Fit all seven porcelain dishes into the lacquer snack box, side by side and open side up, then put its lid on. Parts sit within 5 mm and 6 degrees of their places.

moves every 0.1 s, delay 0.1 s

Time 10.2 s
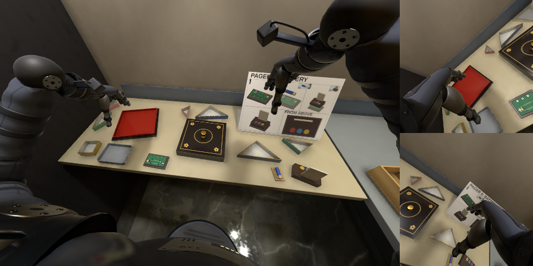C549 R555558334500600500520500598096t515488623i521606624m504606625r487607622l472604602e615552286 L426584347500600500480500402096t515512623i521394624m504394625r487393622l472396602e378585278

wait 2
Li501500500r500511501l500502501
Li502500500m501500500r500542494l502524507
Li502500500m502500500r502563467l506554496
Lr503549448l507560468
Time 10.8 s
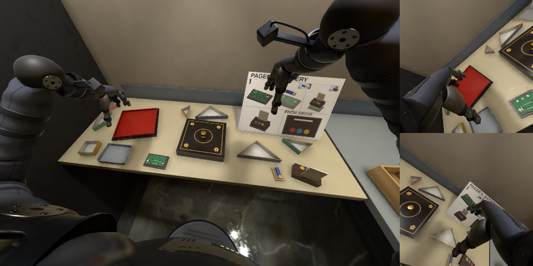C549 R555558334500600500520500598096t515488623i521606624m504606625r487607622l472604602e615552286 L426584347500600500480500402096t515512623i523395624m505394625r488440612l474426609e378585278

Ll505536455
Ll501509466
Ll500499485
Lr500499495
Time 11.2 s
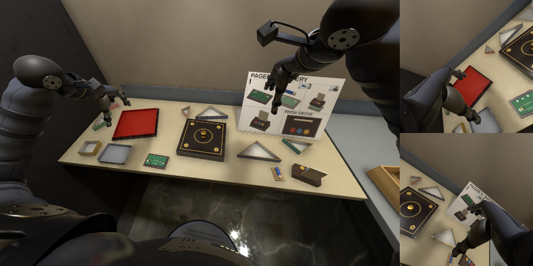C549 R555558334500600500520500598096t515488623i521606624m504606625r487607622l472604602e615552286 L426584347500600500480500402096t515512623i523394624m506394625r490461570l478461562e378585278

R500498500 L500498500l500500497
R500492500e500492500 L500492500e500492500
R500485500e500484500 L500485500e500485499
R500479499e500479500 L500478499e500479500
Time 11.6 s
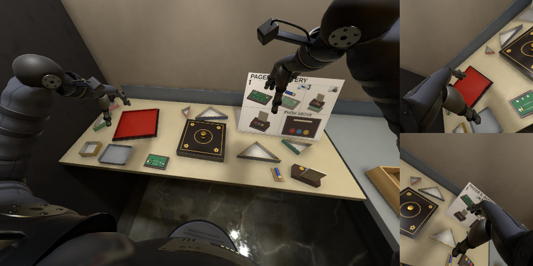C549 R555558334500600500520500598096t515488623i521606624m504606625r487607622l472604602e615553286 L426584347500600500480500402096t515512623i523394624m506394625r490460566l478461559e378586278

R500475499e499477501 L500474499e499476502
R500475500e499477501 L500475500e499476502
R500479500e500480500 L500479500e500479501
R500481500e500481500 L500481500e500481500
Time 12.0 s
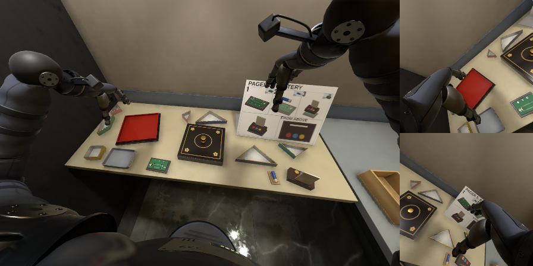C549 R555557334500600500520500598096t515488623i521606624m504606625r487607622l472604602e615552287 L426582347500600500480500402096t515512623i523394624m506394625r490460566l478461559e378585278

R500481500e500481500 L500482500e500482500
R500482500e500482500 L500482500e500482500
R500483500e500483500 L501483500e501483500
R500481500e500482500 L501481500e501482500
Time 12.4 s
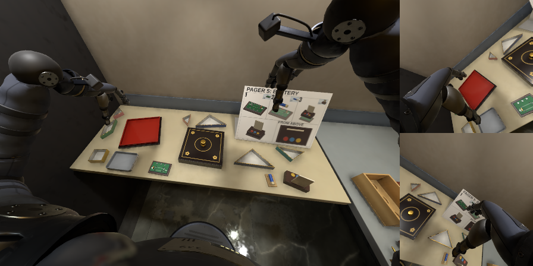C549 R555557335500600500520500598096t515488623i521606624m504606625r487607622l472604602e615551287 L426583347500600500480500402096t515512623i523394624m506394625r490460566l478461559e378584278

R500481500e500480500 L500481500e500481499
R500485499e501483499 L500485500e500484497
R500492499e502490499 L500492499e501491497
hold
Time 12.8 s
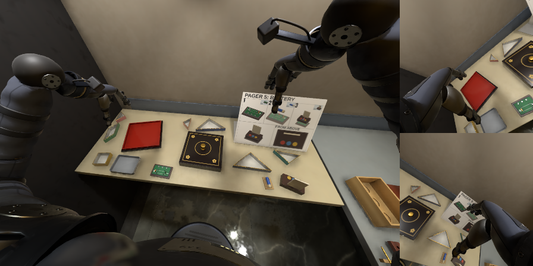C549 R555558334500600500520500598096t515488623i521606624m504606625r487607622l472604602e615553286 L426585347500600500480500402096t515512623i523394624m506394625r490460566l478461559e378585278

L500500500
hold
hold
hold
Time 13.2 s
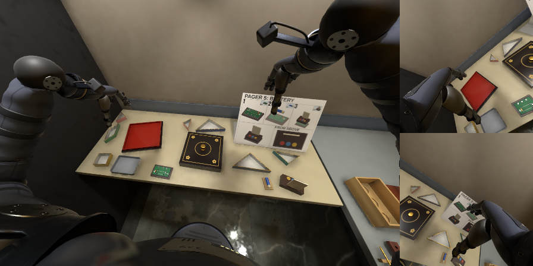C549 R555559334500600500520500598096t515488623i521606624m504606625r487607622l472604602e615553286 L426585347500600500480500402096t515512623i523394624m506394625r490460566l478461559e378586277

B500500505
B500500517
B500500528
L498500500 B500500527
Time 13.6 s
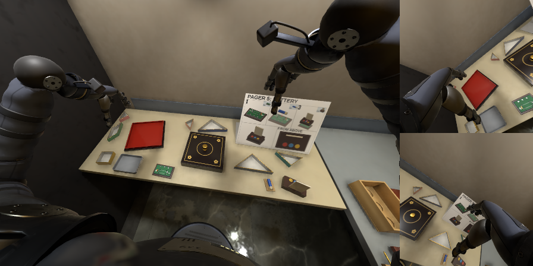C549 R555559334500600500520500598096t515488623i521606624m504606625r487607622l472604602e615553286 L426584347500600500480500402096t515512623i523394624m506394625r490460566l478461559e378585278

R498500500 B501500514
L501500500 B510500503
B525500498
B537500499
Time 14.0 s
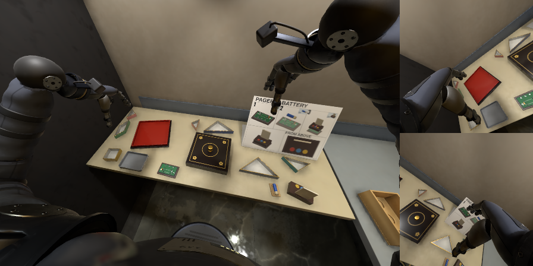C549 R555558335500600501520499598096t515488623i521606624m504606625r487607622l472604602e616553289 L427584348500600501480501402096t515512623i523394624m506394625r490460566l478461559e379586280

B539500499
B532500500
B517500499
B504500493
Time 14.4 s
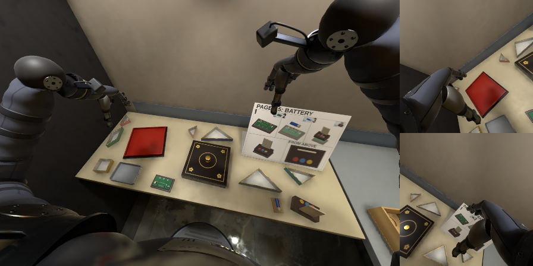C550 R555560334500600499520501598096t515488623i521606624m504606625r487607622l472604602e615552282 L426586346500600499480499402096t515512623i523394624m506394625r490460566l478461559e378585274

B499500478
R501496489 B498500460
L503499501 B499500446
R504504508 B500500439
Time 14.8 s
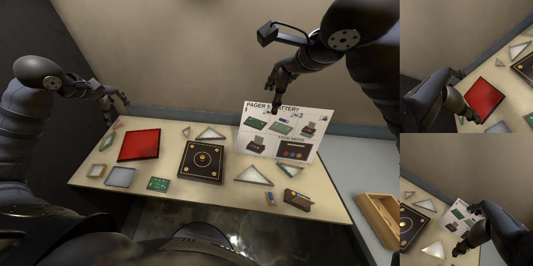C549 R555558335500600501520499598096t515488623i521606624m504606625r487607622l472604602e616553288 L427584348500600500480500402096t515512623i523394624m506394625r490460566l478461559e379586280

R503503507 B501500437
B500500440
B500500449
B500500464
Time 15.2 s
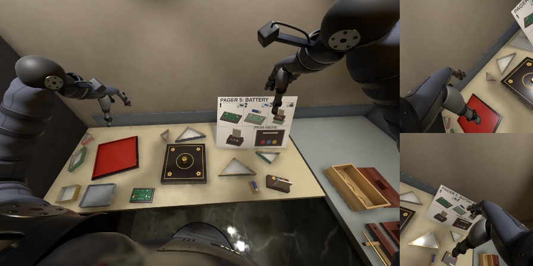C549 R556559334500600500520500598096t515488623i521606624m504606625r487607622l472604602e614553288 L427585347500600499480499402096t515512623i523394624m506394625r490460566l478461559e377585275

R498500500 B500500482
R497501504 L497502502
hold
R498499499
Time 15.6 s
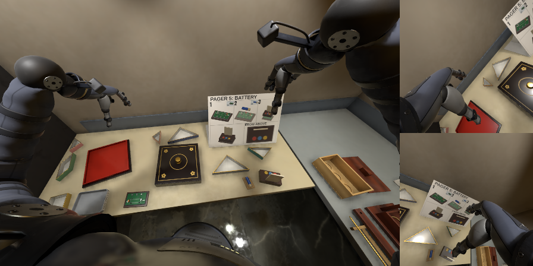C549 R555559334500600500520500598096t515488623i521606624m504606625r487607622l472604602e615553286 L426585347500600500480500402096t515512623i523394624m506394625r490460566l478461559e378585277

hold
hold
hold
hold
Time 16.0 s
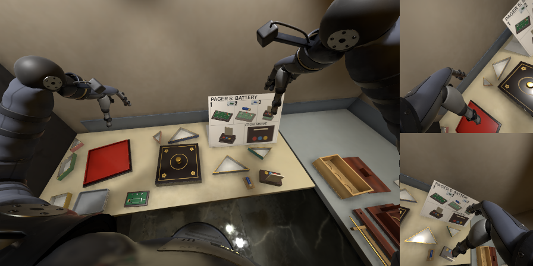C549 R555559334500600500520500598096t515488623i521606624m504606625r487607622l472604602e615553287 L426584347500600500480500402096t515512623i523394624m506394625r490460566l478461559e378585278

L499500500
hold
Lt500499500i500502501m500501500
L497502498t500491501i500512501m500509500
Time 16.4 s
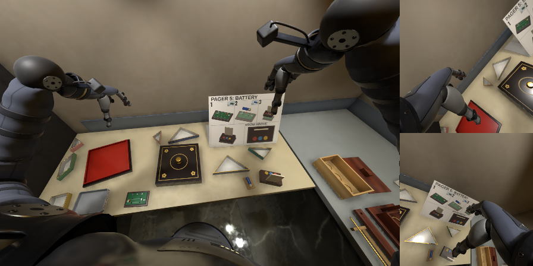C549 R555559334500600500520500598096t515488623i521606624m504606625r487607622l472604602e615553286 L426585347500600500480500402096t515512623i523394624m506394625r490460566l478461559e378585278

L492506495500499500500t500488501i500514501m500512500
L485511490500498500500t500486501i501511500m500512500
L477516485500497500500t500489500i501510500m500512500
L471520482499496500500t500489500i500511500m500512500
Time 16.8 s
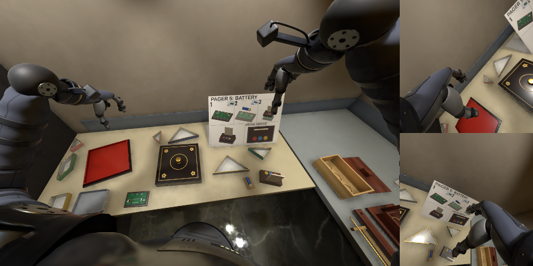C549 R555559334500600500520500598096t515488623i521606624m504606625r487607622l472604602e615553286 L420589343500600500483500401071t515496625i524411626m506409625r490460566l478461559e379593270

L469521481499495501500t500487500i500511500m500512500
L469521481499495501500t500488500i500511500m500512500
L469522481499495501500t500490500i500512500m500512500
L469522481499495501500t500491500i500513500m500512500
